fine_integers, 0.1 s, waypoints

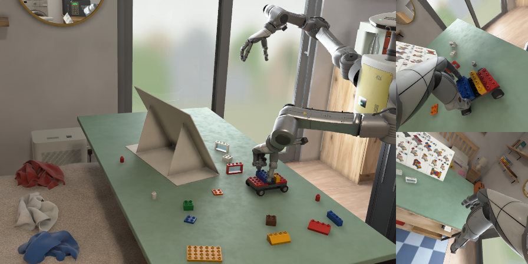R 496 -443 334, 0 0 -100, 100 0 0, 104, tips 9 -10 133, 25 112 135, 7 113 135, -11 113 131. L 693 279 61, 1 0 -100, -18 98 -1, 37, tips 13 -15 134, 17 -88 135, 7 -48 68, -11 -46 60. Base. Camera 1294 1652 749, -23 -91 -34, -97 22 6
49573,-44258,33442,-22214,-22199,13,10370,876,-999,13307,2487,11225,13492,650,11268,13534,-1137,11308,13134,69301,27877,6118,-2893,31231,-76,3714,1267,-1458,13404,1672,-8762,13531,708,-4823,6774,-1085,-4648,5998,0,0,0

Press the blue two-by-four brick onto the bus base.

49530,-44193,33490,-22215,-22222,-18,10370,876,-993,13308,2491,11221,13493,655,11266,13535,-1140,11305,13136,69297,27880,6109,-2891,31230,-76,2168,1267,-4956,12604,1959,-5360,12731,708,-4825,6813,-1083,-4636,6027,13,-5,-1
